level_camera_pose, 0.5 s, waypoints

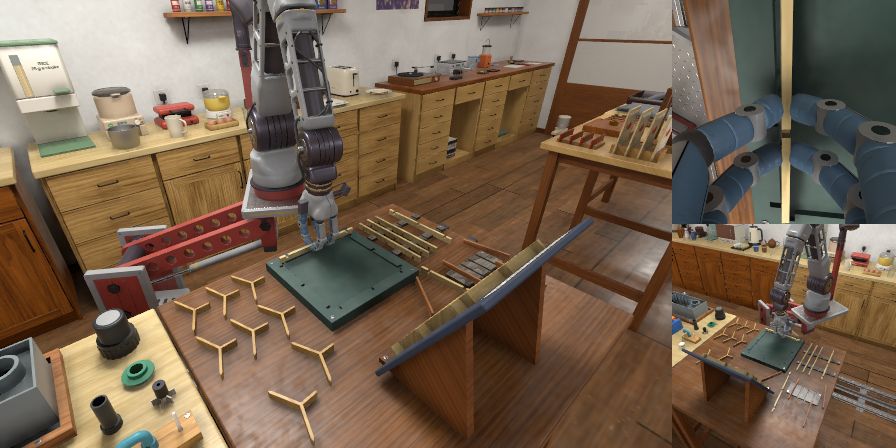R -57 487 754, -7 99 11, 63 13 -77, 0, tips 18 -6 146, 18 10 146, -18 9 146, -18 -7 146. Base. Camera 1335, -1 50 86, 100 2 0
R486622439493599511563513423000t500500500i500500500m500500500r500500500 B500500500

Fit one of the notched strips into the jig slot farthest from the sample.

R486623438497600508565508424000t500514493i500480490m500482492r500518491
